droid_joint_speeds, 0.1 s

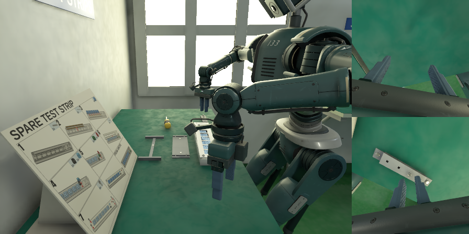R joints 77 88 -98 130 -104 75 -1, 300 -354 61, 0 0 -100, 70 -71 0, 20. L joints 96 89 -109 118 -96 78 0, 341 410 86, 0 0 -100, -50 -87 0, 80. Torso joints 387. Base. Camera 453 887 402, 0 -96 -30, -100 0 0

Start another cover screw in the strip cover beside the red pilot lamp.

[-0.06, -0.03, -0.04, -0.05, -0.07, -0.09, 0.00, 0.82, 0.00, 0.00, 0.00, 0.00, 0.00, 0.00, 0.00, 0.27, 0.000, 0.000, 0.000, 0.00]
